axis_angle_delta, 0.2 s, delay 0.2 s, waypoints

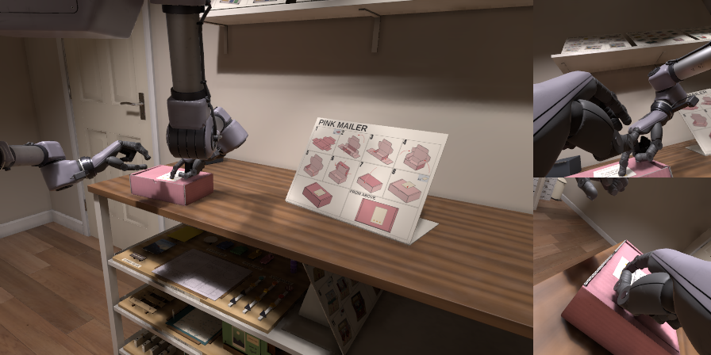R 451 -107 859, 7 23 -97, 29 93 24, 0, tips 33 78 95, 27 111 121, 5 40 64, -11 38 59, -27 36 55. L 361 4 950, 37 -85 -38, -46 19 -87, 13, tips 15 -33 125, 22 -61 125, 5 -61 125, -11 -40 66, -27 -38 59. Base. Camera -642 -416 1217, 96 5 -29, 6 -100 2

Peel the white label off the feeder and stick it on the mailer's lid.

right position: 0.1 -0.1 -0.9; rotation: -0.56 -0.24 0.79 0.1; thumb: 0.1 0.1 0.0; index: 0.0 0.0 0.0; middle: 0.0 0.0 0.0; ring: 0.0 0.0 0.0; little: 0.0 0.0 0.0
left position: 0.0 0.1 -0.1; gripper: 1.3; thumb: 0.1 0.0 -0.1; index: 0.0 0.1 0.0; middle: 0.0 0.0 0.0; ring: 0.0 -0.1 -0.1; little: 0.0 0.0 0.0
base: 0.0 0.0 0.0
